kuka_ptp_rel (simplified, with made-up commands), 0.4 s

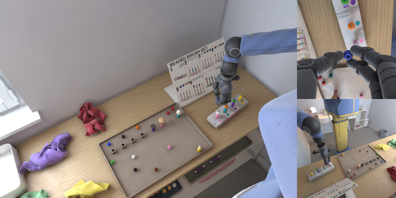R joints 93 78 -115 114 -68 -10 -34, 564 -557 180, 4 0 -100, -93 37 -3, 8, tips 0 -16 176, 15 17 177, -15 11 178. Torso joints 877. Base. Camera 133 215 1258, 50 -36 -79, -64 -77 -6

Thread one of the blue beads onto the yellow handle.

PTP_REL {A1 -0.28, A2 6.47, A3 2.67, A4 -5.73, A5 -1.42, A6 2.74, A7 -11.57}
GRIP(0.0)
